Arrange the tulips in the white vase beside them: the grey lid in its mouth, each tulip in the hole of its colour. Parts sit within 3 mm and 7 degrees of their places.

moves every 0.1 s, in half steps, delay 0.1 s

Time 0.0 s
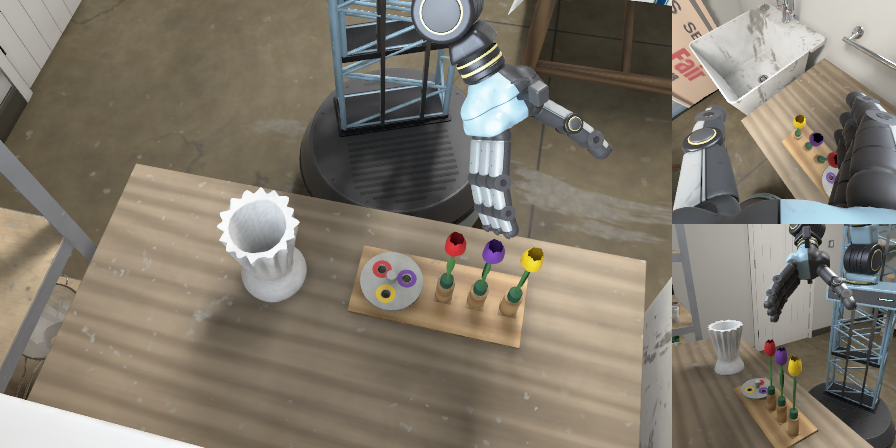C563 R557697364550563440418513444152t500408676i530590678m500590678r470590678e516563477

hold
Ri500503499r500503499
Ri500513494r500513494
Ri500521490r500521490
Ri500528482r500528482
Ri500521485r500521485
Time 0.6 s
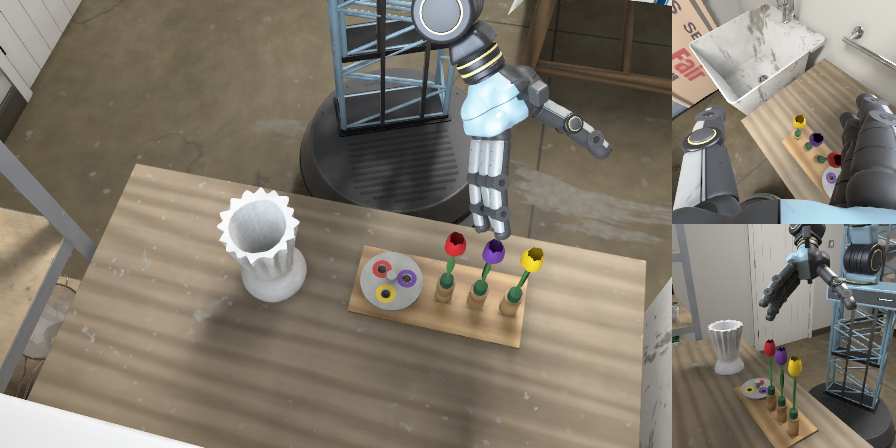C563 R557697364550563440418513444152t500408676i530611668m500590678r470611668e516563477

Ri500512490r500512490
hold
Ri500508494r500508494
Ri500507494r500507494
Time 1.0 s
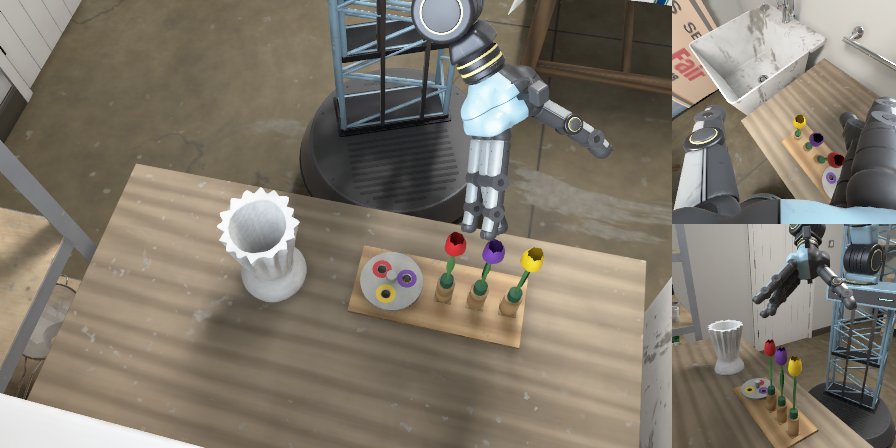C563 R557697364550563440418513444152t500407676i530619662m500590678r470619662e516563477

R493502502499494507500t500504500m500497500
R482504508494486519500t500507500m500493500
R471508511489476533500t500510500m500490500
R464510516485466543500t500511500m500489500
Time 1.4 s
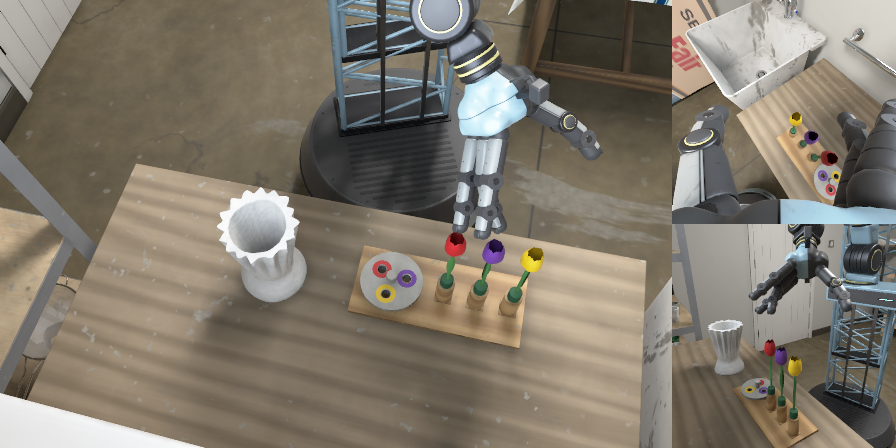C563 R554698365548566442423501437146t500414676i530624657m500583679r470624657e516562478

R462512514485460549500t500510499m500489499
R462514514485456552500t500508499m500489499
R465512514487454550500t500507499m500490499
R467512513487452547500t500506500m500490500
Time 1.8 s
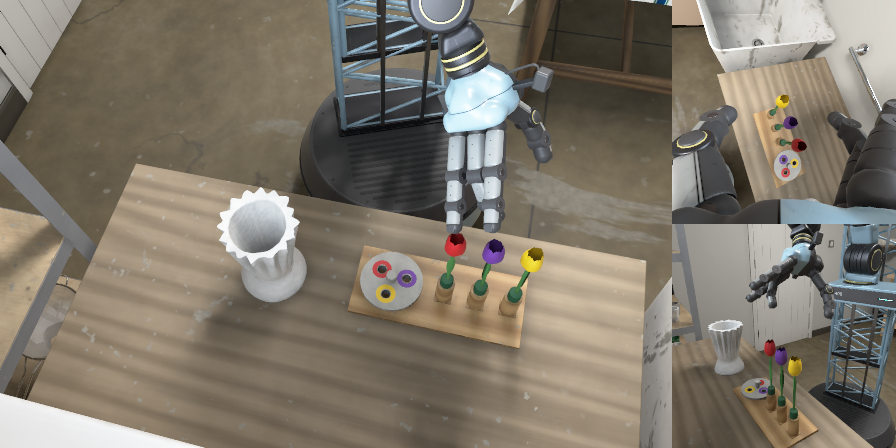C563 R546700368540576448451470418122t500424676i530624657m500569678r470624657e516561481

R466512510488450546500t500507500m500489500
R468514509488450546500t500507500m500488500
R471514508488448543500t500508500m500488500
R472514510488446543500t500509500m500494500
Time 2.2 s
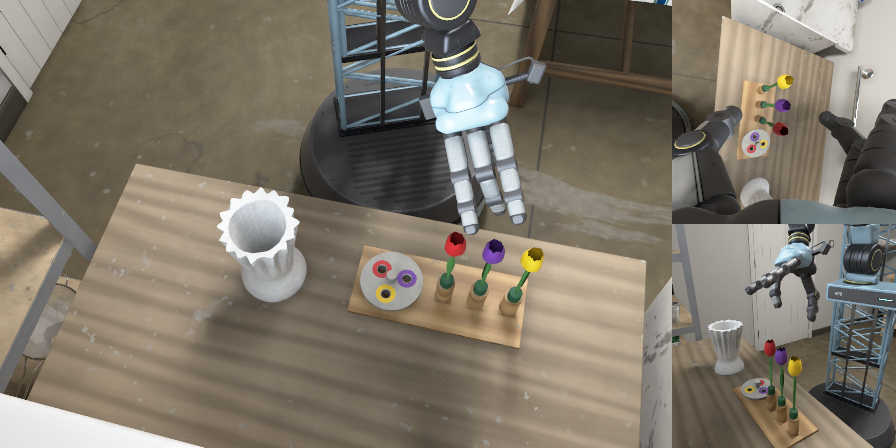C563 R540703370533582454495453412102t500432676i530624657m500556678r470624657e517561481

R469514510489446542500t500509500m500494500
R471514508489446539500t500509500
R471514508490444537500t500509500
R469514507490442537500t500498500
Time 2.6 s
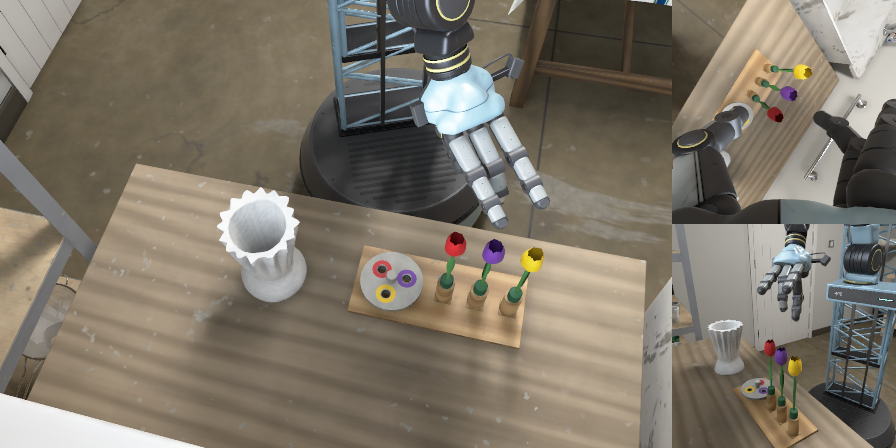C563 R533706372526587459542451423087t500441676i530624657m500551678r470624657e516561480

R469516507490442534500t500506500i500498501m500485499r500498501
R469516507490442534500t500499500i500500499m500500501r500500499
R468518506490442532500t500504500i500501499r500501499
R468518506490440532500t500504500m500507501
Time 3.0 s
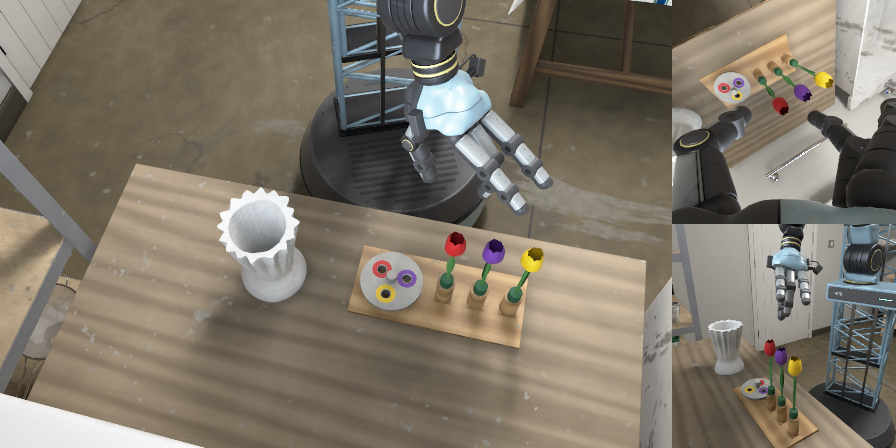C563 R527709374521590462579462453081t500443676i530624657m500547678r470624657e514562479

R465520509490440529500
R464520507490438529500
R461522507490438529500t500502500
R459526506488438527500
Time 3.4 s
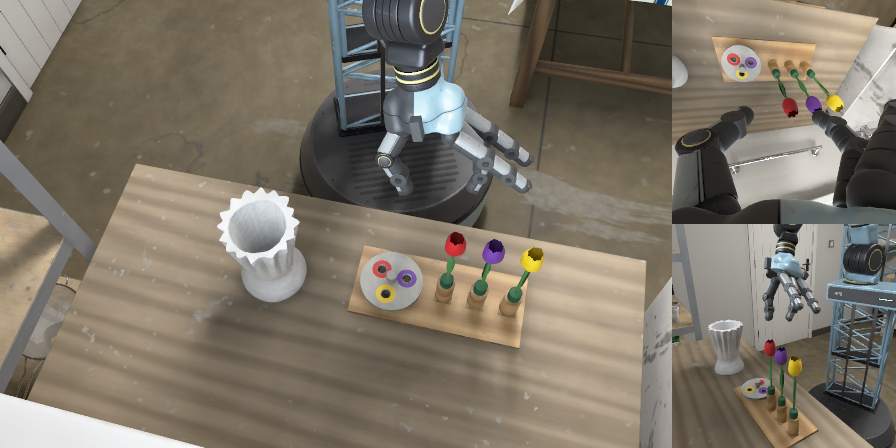C563 R520713375519592465597478495081t500446676i530625657m500550679r470625657e510563476

R461526507490446523500
R465522506492458517500
R478512504496474510500
hold
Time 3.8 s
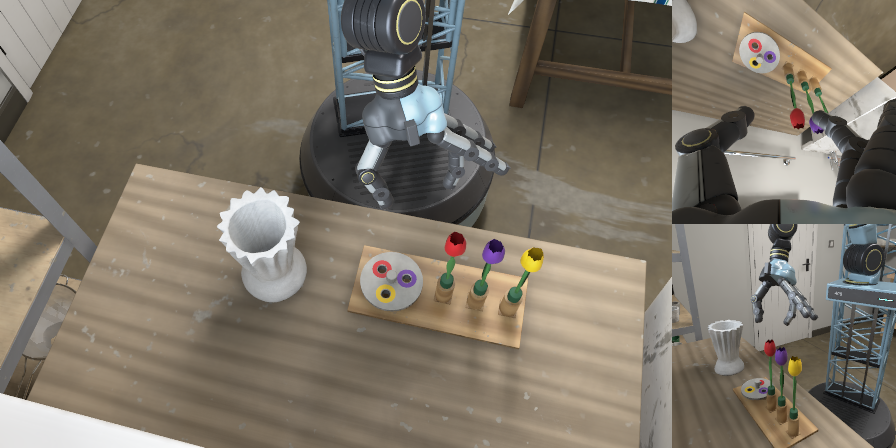C563 R513718377518592465596491527080t500447676i530625657m500550679r470625657e503565474

R500502500499498501500
hold
R500500500
hold
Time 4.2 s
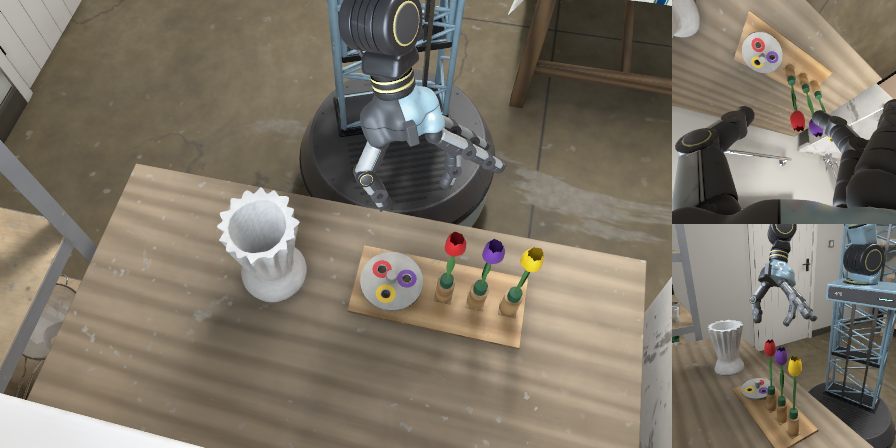C563 R513718377518592465596492528080t500447676i530625657m500550679r470625657e503565474

hold
hold
Re489502501
Re476502502
Re470504503
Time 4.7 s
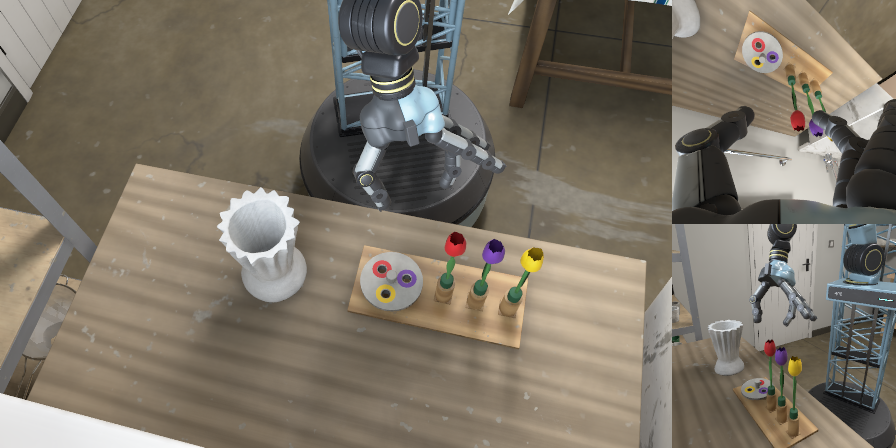C563 R513718377518592465596492528080t500447676i530625657m500550679r470625657e501565474

Re472504504
Re472504504
Re472504504
Re470506503
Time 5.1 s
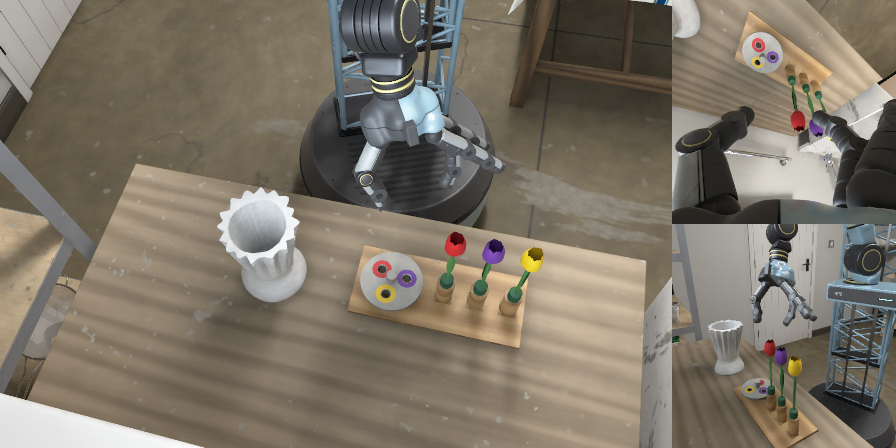C563 R513718377518592465596492528080t500447676i530625657m500550679r470625657e495566475

Re470506503
Re470506503
Re470506503
Re470506503
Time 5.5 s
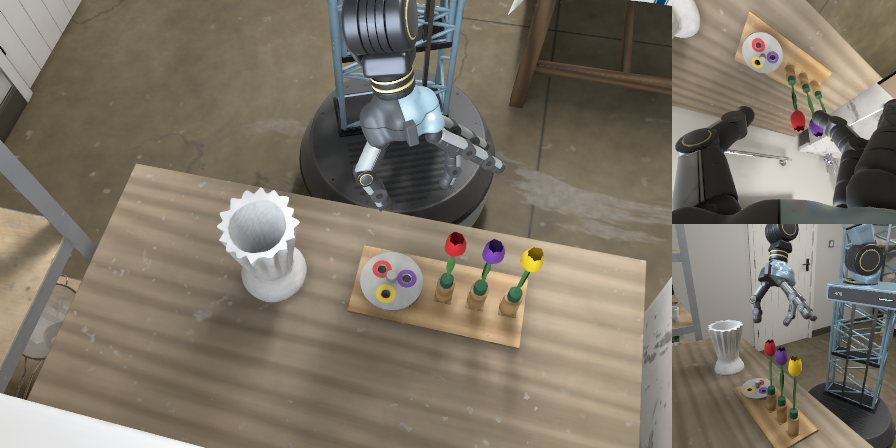C563 R513718377518592465596492528080t500447676i530625657m500550679r470625657e489567476

Re470508503
Re470508503
Re470508503
Re470508503
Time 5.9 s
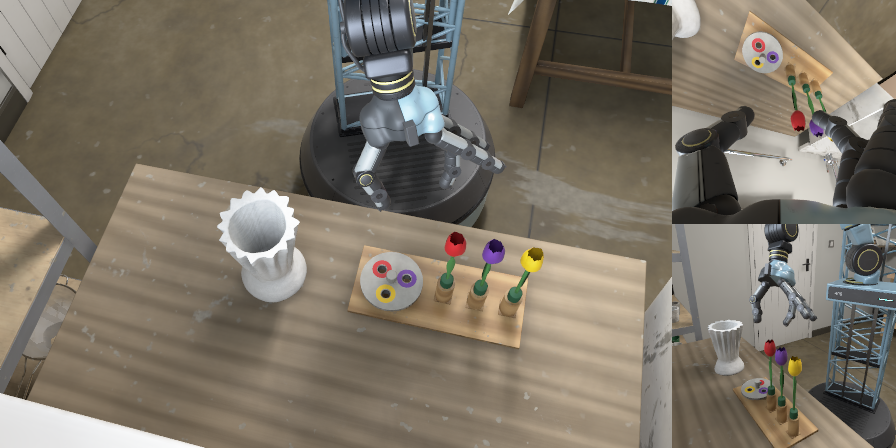C563 R513718377518592465596492528080t500447676i530625657m500550679r470625657e484568476

Re470510503
Re470510503
Re469510501
Re468510503
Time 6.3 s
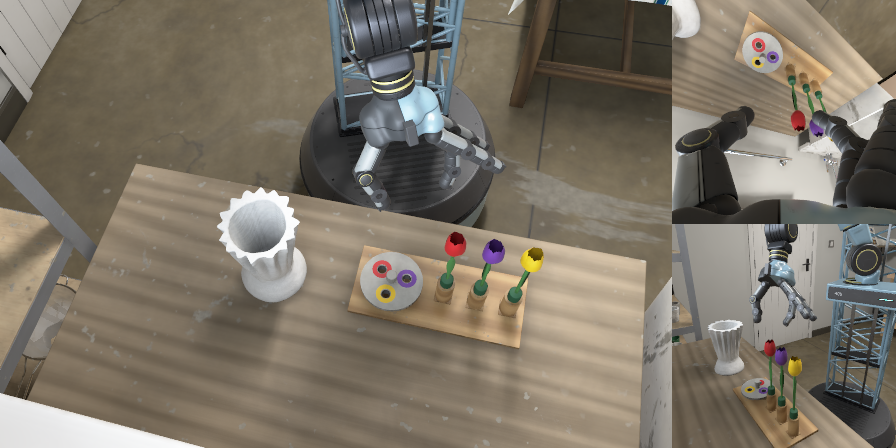C563 R513718377518592465596492528080t500447676i530625657m500550679r470625657e478570477

Re466512502
Re465514503
Re462516503
Re460518502
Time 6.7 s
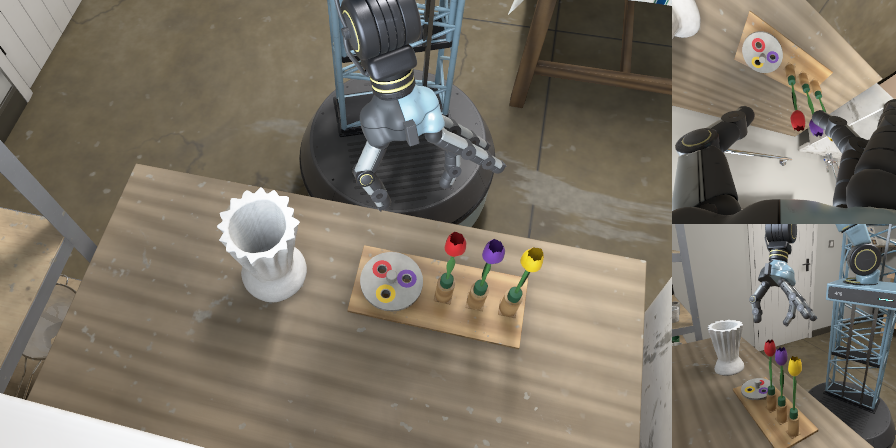C563 R513718377518592465596492528080t500447676i530625657m500550679r470625657e471573477

Re459518503
Re458520502
Re455524502
Re450526501
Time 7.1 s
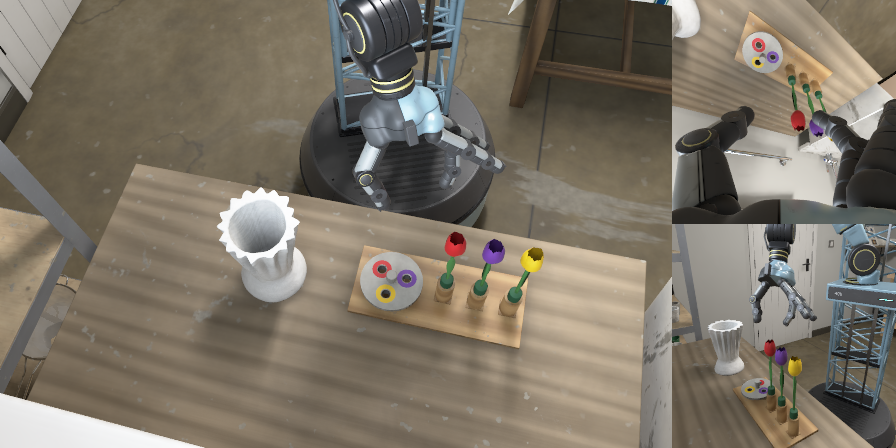C563 R513718377518592465596492528080t500447676i530625657m500550679r470625657e462577478

Re448530501
Re445534501
Re441540500
Re438544500
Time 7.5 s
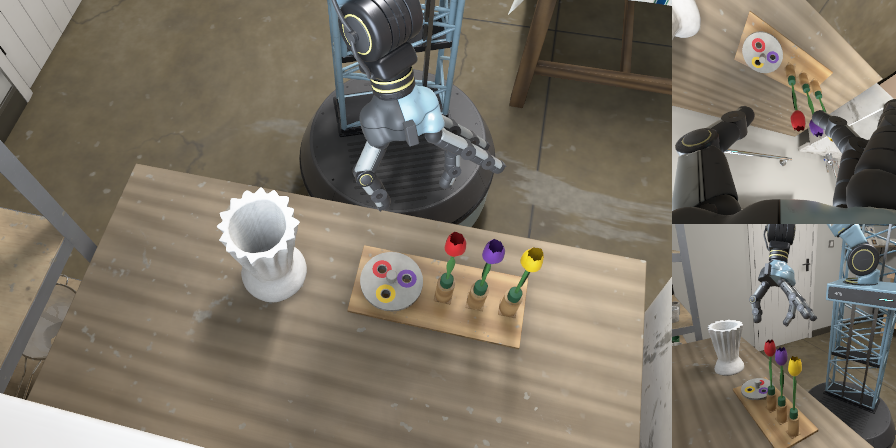C563 R513718377518592465596492528080t500447676i530625657m500550679r470625657e451584478

R500500500e436550499
Re433556499
Re440552497
hold
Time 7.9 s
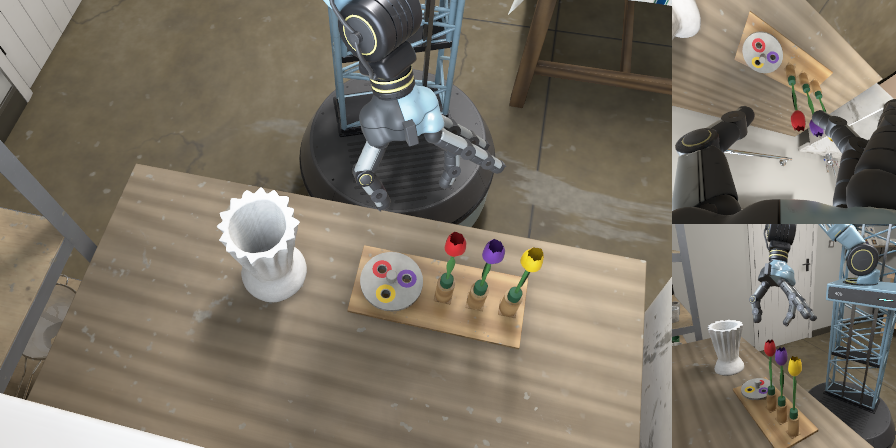C563 R512718377518592465596492528080t500447676i530625657m500550679r470625657e439594478

hold
R501500501
hold
hold
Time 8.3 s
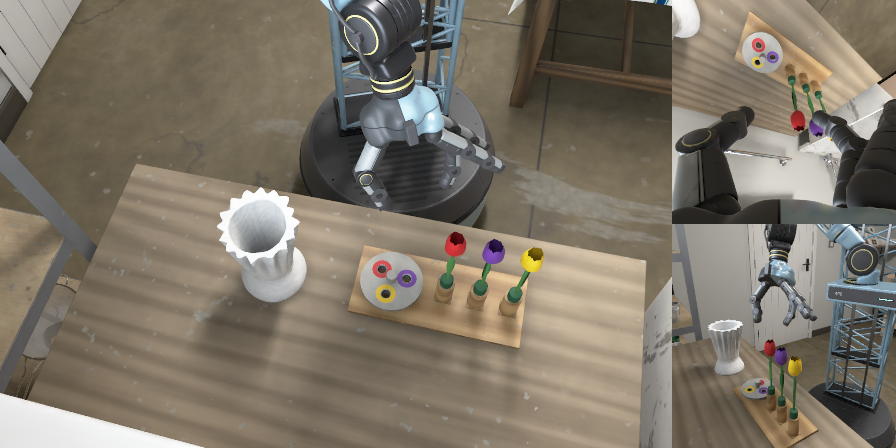C563 R513718377518592465596492528080t500447676i530625657m500550679r470625657e437595478

R496510502m500499500
R492522503499500499500t500504500m500496500
R482546502493496499500t500507500m500492500e490512496
R476562505489494498500t500511500m500490500e487516494
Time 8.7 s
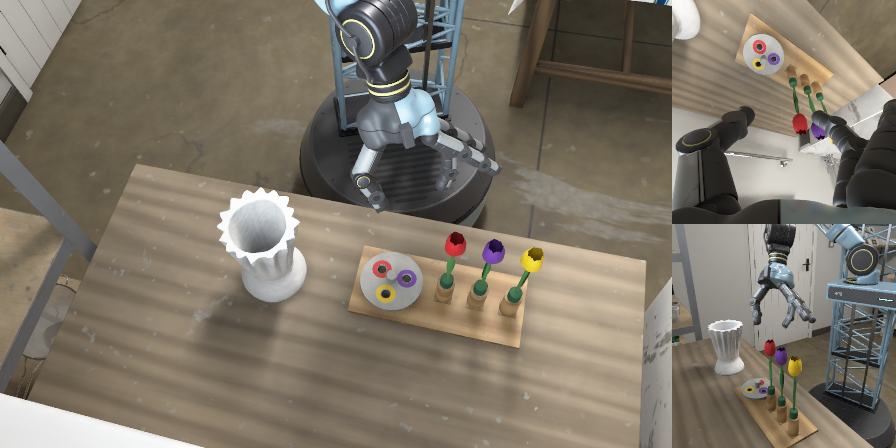C563 R511722377519591463595492529075t500449676i530625657m500547679r470625657e437596477

R472568507487492499500t500512500m500488500e492510490
R475562507486492498500t500512500m500488500e505498488
R476560508487492499500t500512500m500488500e495512487
R475562510487492499500t500511500m500494500
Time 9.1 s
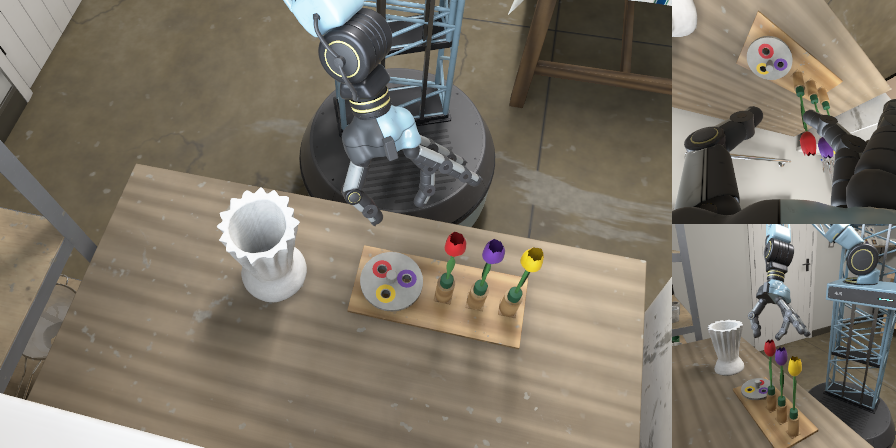C563 R506736378522587456593494535049t500462676i530625657m500534679r470625657e435598475

R471566508489494498500t500506500m500495500e432576500
R471568506487494496500t500503499m500496499e425590505
R473568505489494498500t500502500m500498500e428594507
R475568507492496500500e434596507
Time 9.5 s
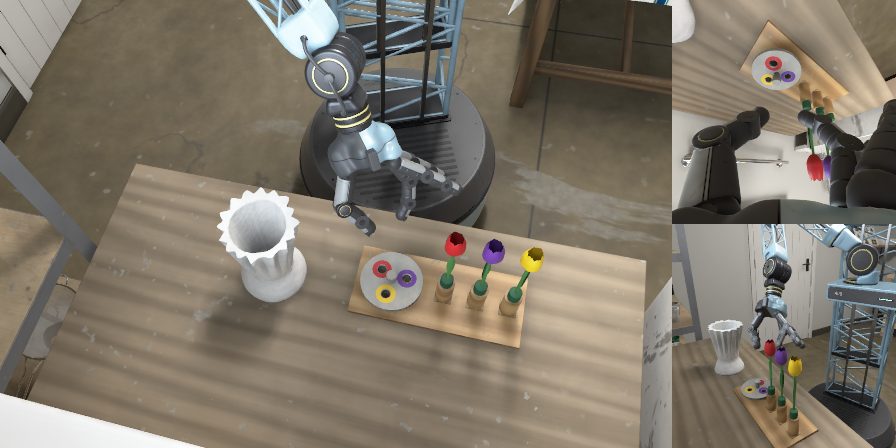C563 R500749379526583451592495540037t500468676i530625657m500528678r470625657e422615475

R475562507494498500500t500501500
R482546505e457570509
R489526503e473544508
R496510502e487520505
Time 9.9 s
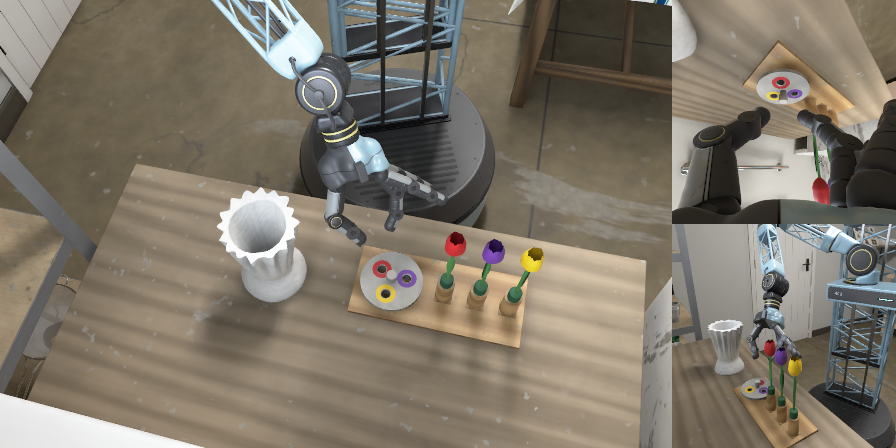C563 R497759380527582449591496541037t500469676i530625657m500529679r470625657e413629477

Re497506500
hold
hold
hold
hold
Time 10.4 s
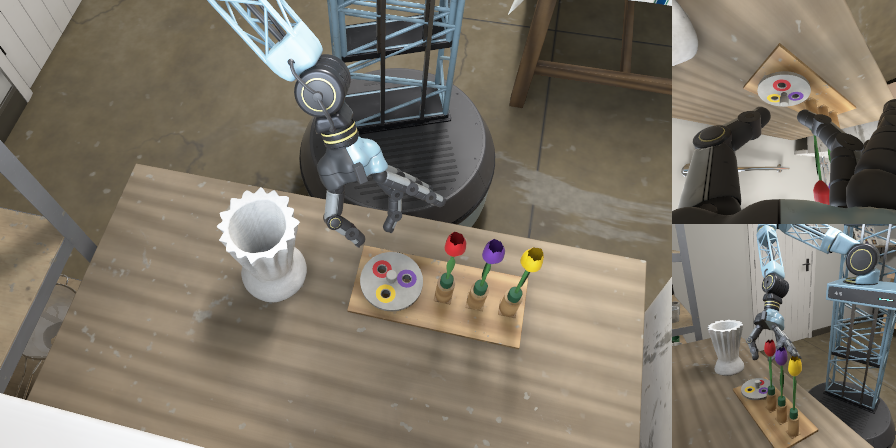C563 R496759380526582449591496541037t500469676i530625657m500529679r470625657e412630477

hold
R504508493
R508518485
R514532472
R518542465
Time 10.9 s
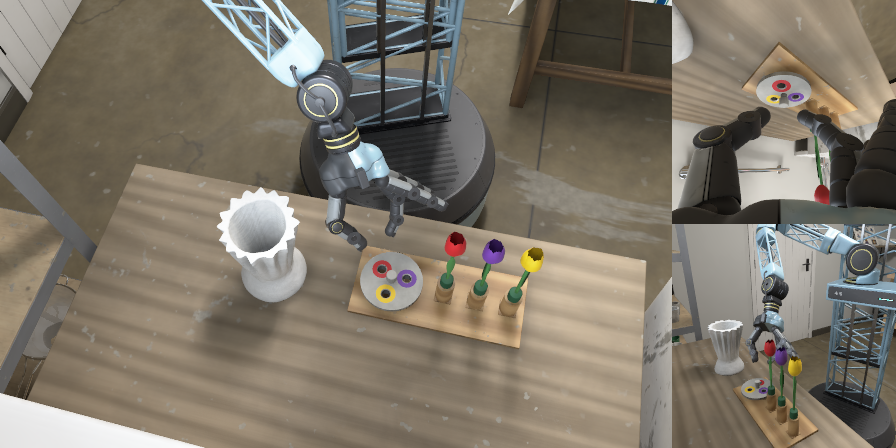C563 R498763378526582449591496541037t500469676i530625657m500529679r470625657e412634473

R522548461
R522550458t500502500m500497500
R521542462t500503499i500499501m500495498r500499501
R518534468t500508498i500495504m500488496r500495504
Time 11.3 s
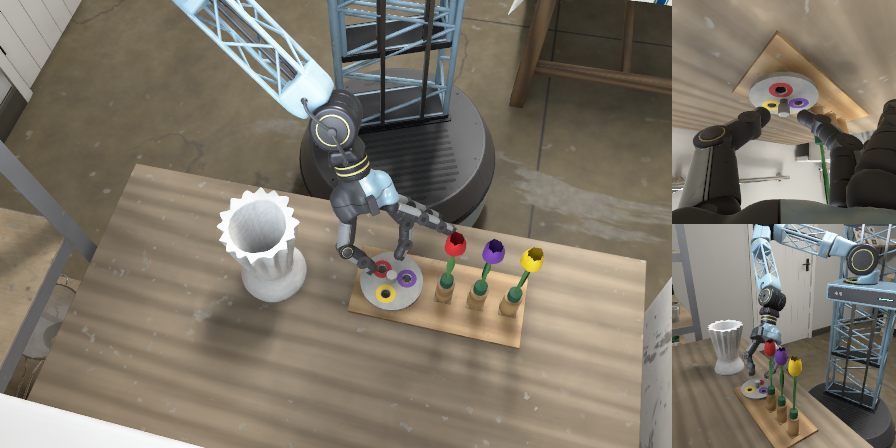C563 R502772369527582449591496541034t500470676i530625657m500527678r470625657e412647463

R512524475t500503500i500499500m500497500r500499500
R508516483t500504500i500501499m500498501r500501499
R504508490t500503501m500499502
Rm500497501
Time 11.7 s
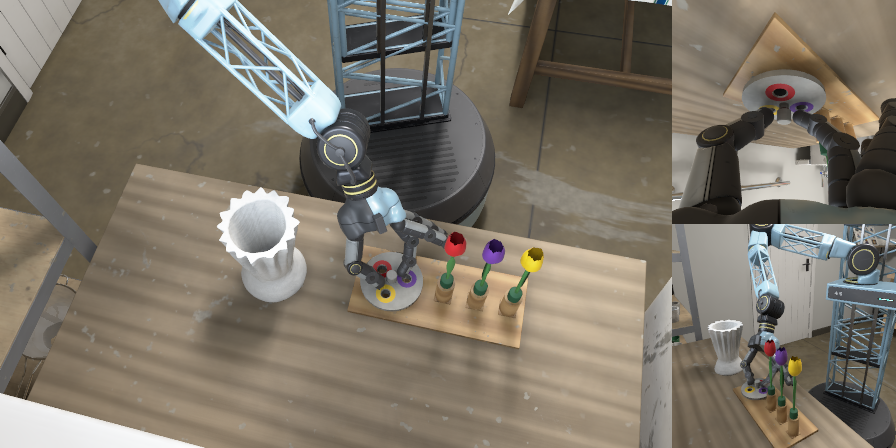C563 R504776365526582449591496541024t500475675i530625657m500522678r470625657e413651459

Rt500504500m500496500
Rt500504500m500495500
Rt500505500m500495500
Rm500499500
Rt500505498i500497502m500490496r500497502
Rt500512495i500493506m500479491r500493506
Rt500518492i500493506m500470485r500493506
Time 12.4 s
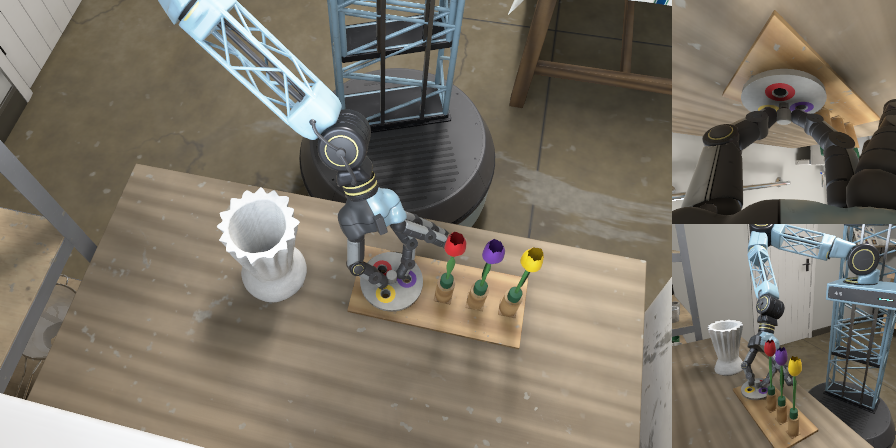C563 R504776365526582449591496541015t500479676i530623658m500518678r470623658e413651459

Ri500492506m500472486r500492506
Rt500518492i500492506m500471486r500492506
Ri500492506r500492506
Ri500492505r500492505
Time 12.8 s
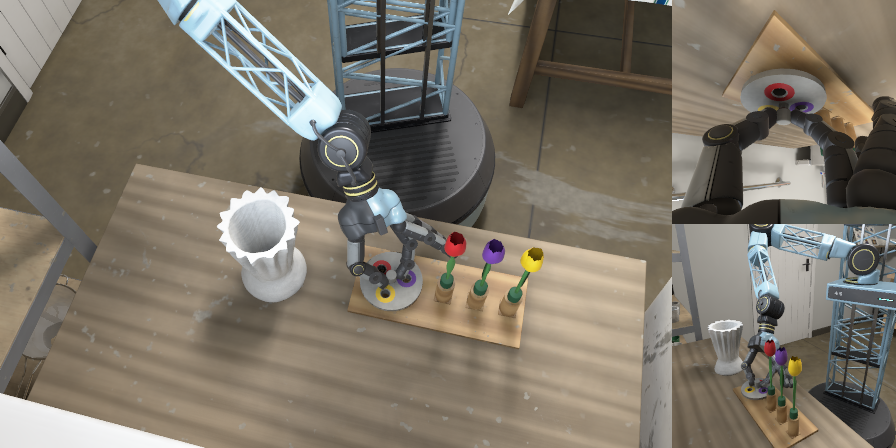C563 R504776365526582449591496541013t500480675i530614665m500516678r470614665e413651459

R500494500i500492505r500492505
R500486500i500492505r500492505
R500468503i500492505r500492505
R498448509500502500500i500492505r500492505
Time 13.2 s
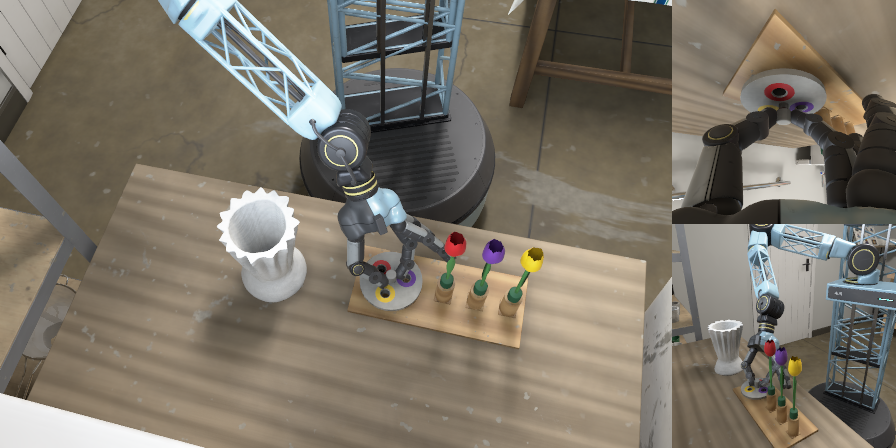C563 R504775365526582449591496541013t500480675i530605671m500516678r470605671e414648459

R491424516500508500500i500493504r500493504
R483408522500516500500e505426548
R479398526500524500500
R473396527500530500500
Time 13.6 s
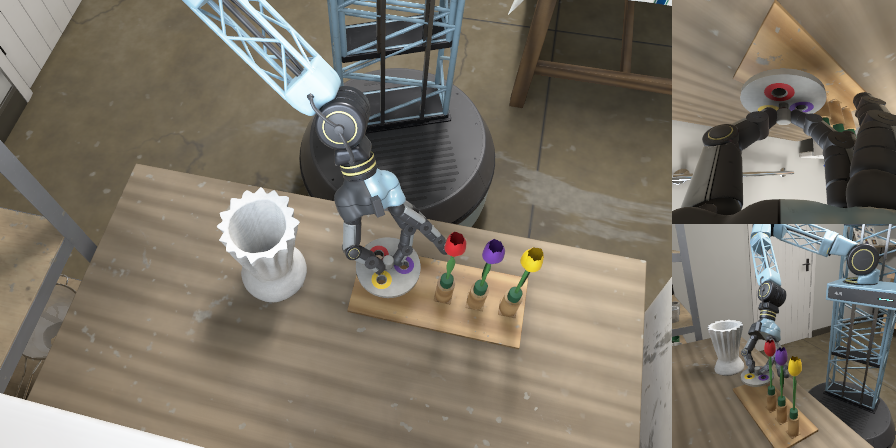C563 R502759369522582447594496534013t500480675i530598676m500516678r470598676e415634468

R467396524500532500500
R460400523500534500500
R451404518500536500500e526418564
R444410514500538500500
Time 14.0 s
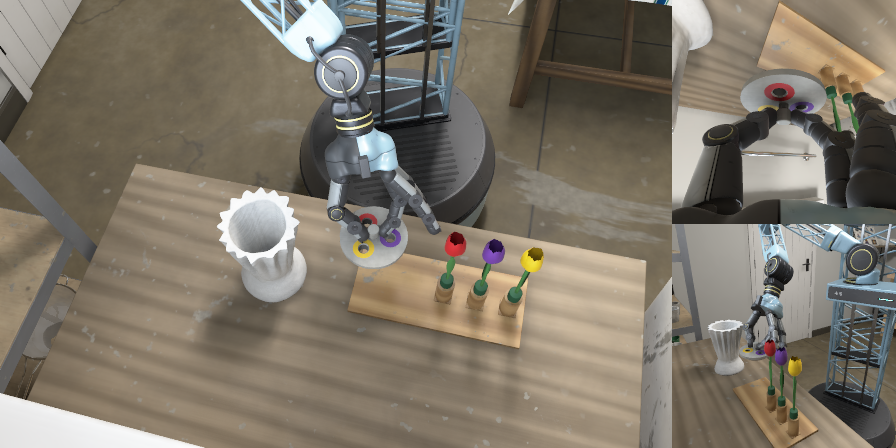C563 R494739374509582443599496511013t500480675i530597676m500516678r470597676e419616481

R434416507500538500500
R425426502500538500500
R414440497500538500500e525452547
R403456490500536500500e514472538
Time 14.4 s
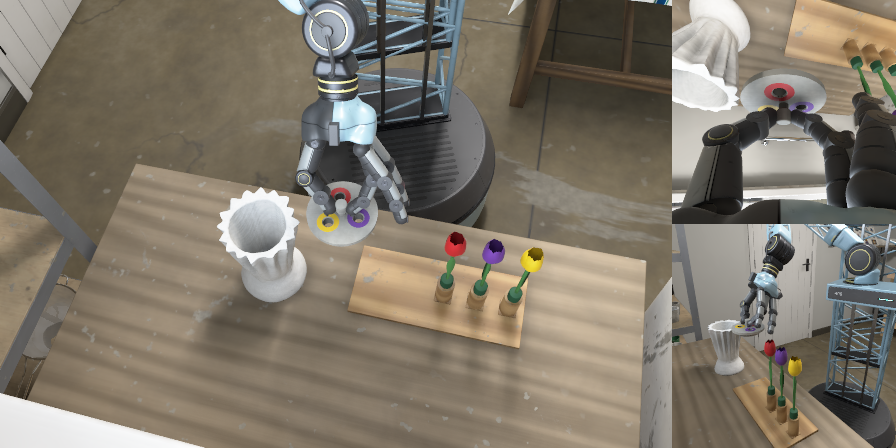C563 R480723375494582443599496484013t500480675i530597676m500516678r470597676e425603492

R399474489501534501500e505486527
R399492489500530503500
R412506493499524501500
R428514499499516501500
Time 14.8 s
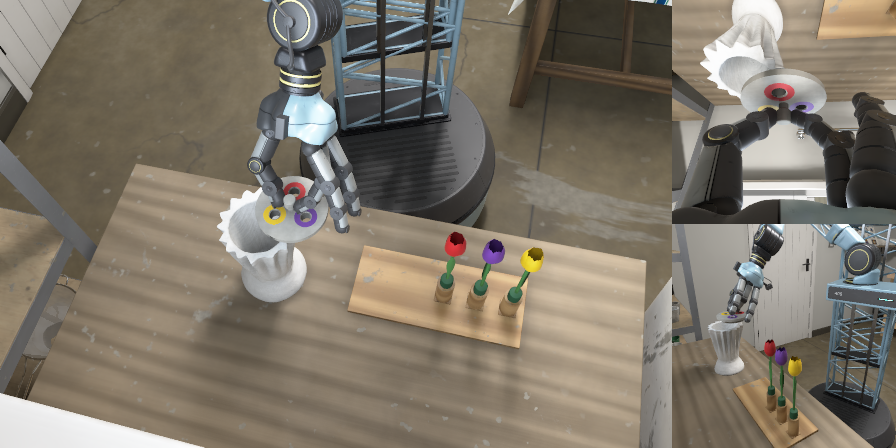C563 R459719373481582446593497463013t500480675i530597676m500516678r470597676e425602497

R449514505500510500500
R471514506e486514506
R486510503
R493504502
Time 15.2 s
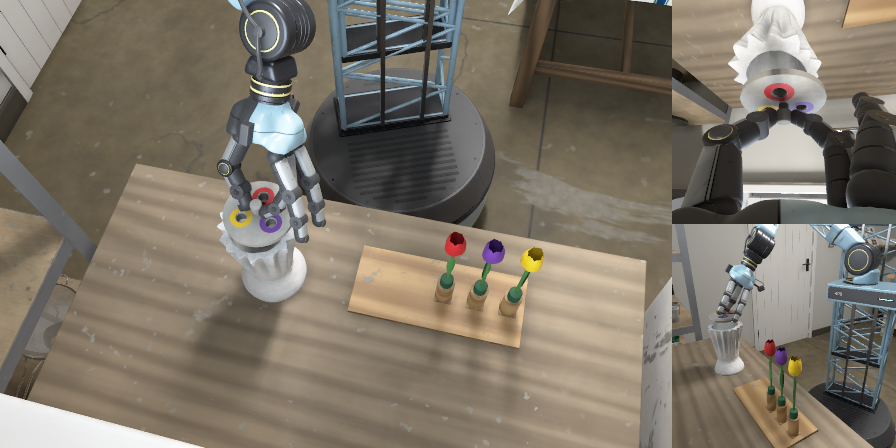C563 R450722374478582447590496457013t500480675i530597676m500516678r470597676e422604498

hold
hold
hold
hold
hold
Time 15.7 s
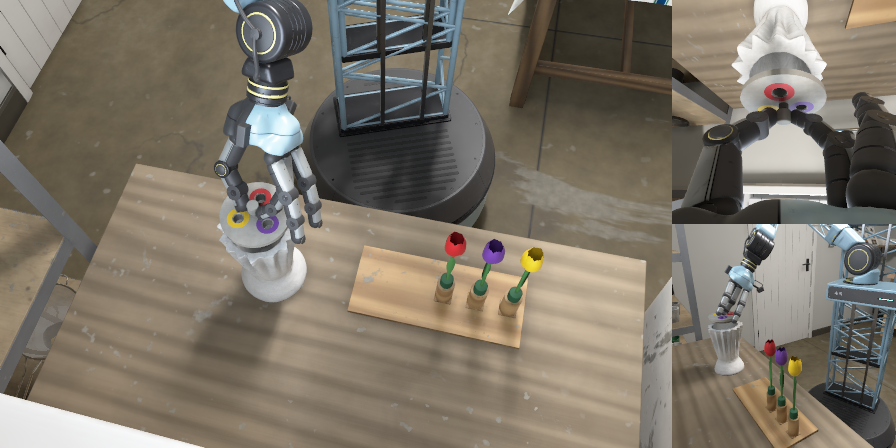C563 R449722374478582447590496457013t500480675i530597676m500516678r470597676e422604498

hold
R499504501499502501500
R496512502
R494522503499502501500
R494528503
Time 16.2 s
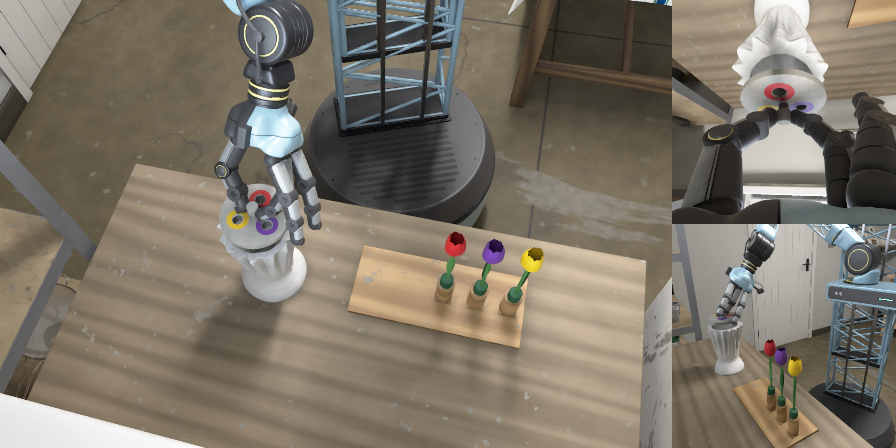C563 R449725374477582447590497456013t500480675i530597676m500516678r470597676e421606497

R499528501
R500524500
R501520501
R499516501e487522496
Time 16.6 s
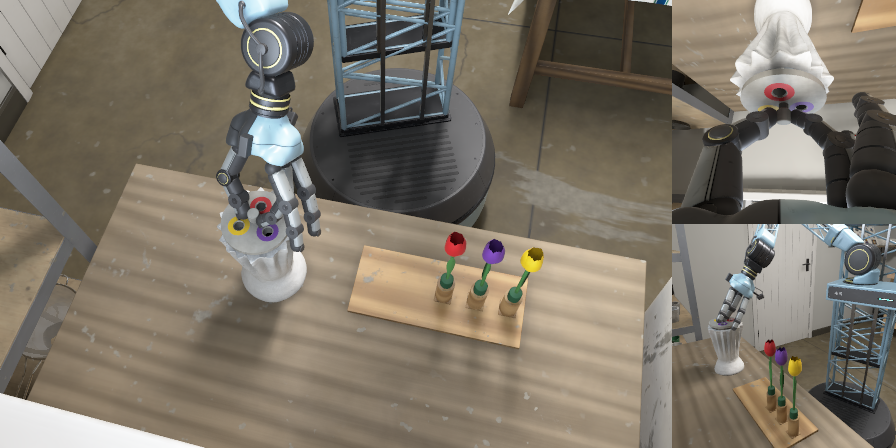C563 R448730374477581447590497456013t500480675i530597676m500516678r470597676e418610495

R500508500e490516499
R500502500e496508502
Re501498501
hold
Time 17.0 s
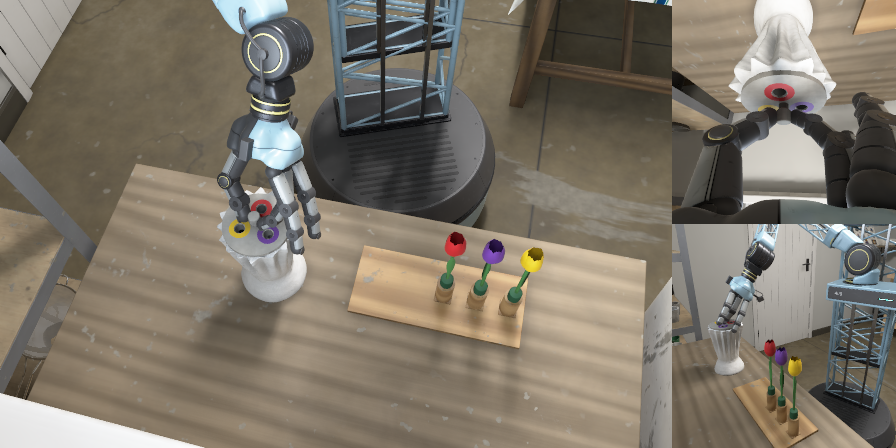C563 R448732374477581447590497456013t500480675i530597676m500516678r470597676e417612495

hold
Rt500514495m500478491
R501500501t500505498m500492497
Rt500499500m500500501
Rm500501500
Rt500499500
Rm500501499
Rt500497499m500502499
Rt500492500i500509495m500508500r500509495
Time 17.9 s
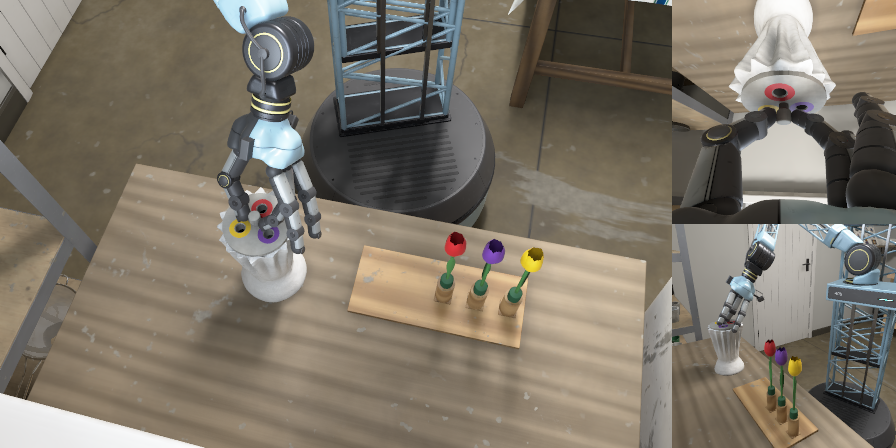C563 R448732374477581447590497456018t500478676i530597676m500519678r470597676e417612495

Rt500491500i500516491m500508500r500516491
R500500500t500494500i500516490m500506500r500516490
Rt500498500i500514490r500514490
Ri500507494r500507494
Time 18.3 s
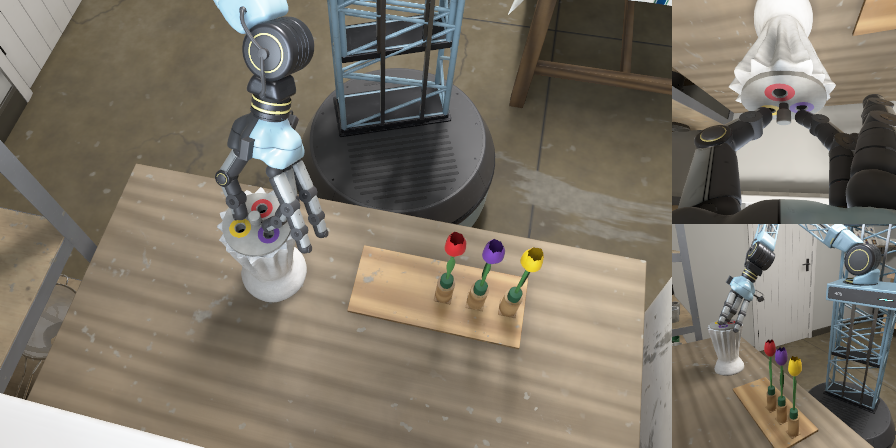C563 R448732374477581447590497456033t500470675i530612667m500526678r470612667e417612495

Ri500508494r500508494
hold
hold
Ri500505496r500505496
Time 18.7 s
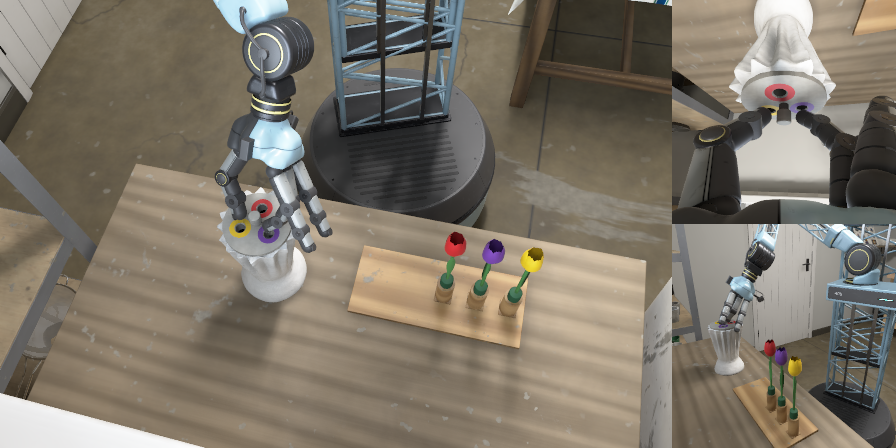C563 R448732374477581447590497456033t500471675i530618663m500527678r470618663e417612495

Ri500505495r500505495
Ri500505495r500505495
Ri500505496r500505496
hold
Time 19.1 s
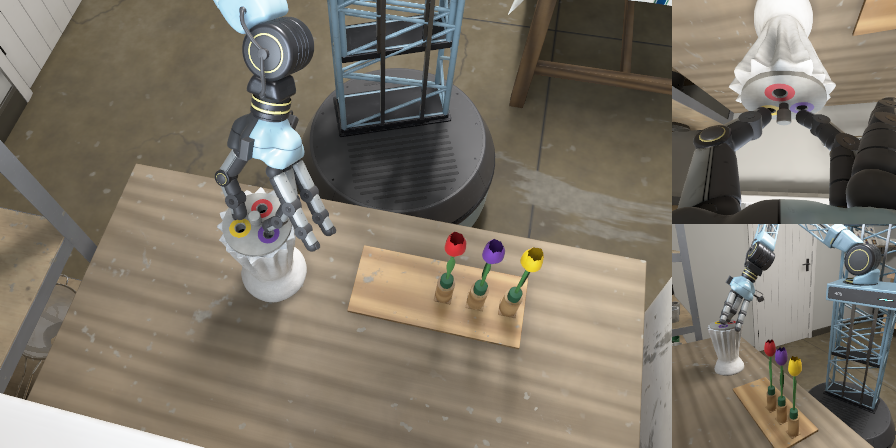C563 R448732374477581447590497456033t500471675i530619662m500527678r470619662e417612495

R502496504
R505490510
R516480520499502499500
R530468530
